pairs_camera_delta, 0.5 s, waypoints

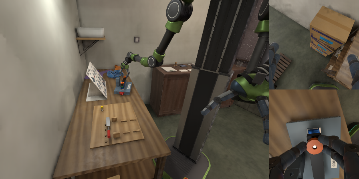R -110 -150 1383, -2 89 46, 99 7 -9, 23, tips 0 -22 145, 12 16 146, -12 21 147. L 278 95 347, -48 88 -5, -69 -34 64, 126, tips 0 75 145, 12 -74 147, -12 -74 147. Base. Camera 618, 2 -89 -45

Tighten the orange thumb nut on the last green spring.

R: position x=+1 y=+1 z=-2 rotation rx=-0.1 ry=+0.5 rz=+0.2 grip=+17 thumb thumb_x=+0 thumb_y=-7 thumb_z=+0 index index_x=+0 index_y=+13 index_z=+0 middle middle_x=+0 middle_y=+5 middle_z=+0 | L: position x=+0 y=+1 z=-1 rotation rx=+0.1 ry=+0.0 rz=+0.0 | base forward=+0 left=+0 turn_left=+0.0
